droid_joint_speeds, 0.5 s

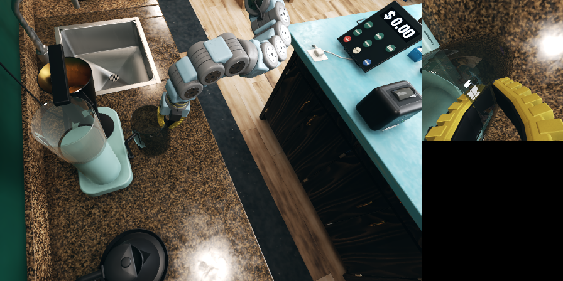R joints 72 8 -29 25 -69 -35 111, 387 -467 163, -5 -26 -96, 24 93 -27, 2. Torso joints 491. Base. Camera 802 -549 857, -40 26 -88, 36 93 11

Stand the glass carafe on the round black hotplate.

[0.21, -0.03, 0.03, 0.09, 0.05, -0.02, -0.51, 1.00, -0.001, 0.000, 0.000, 0.000]
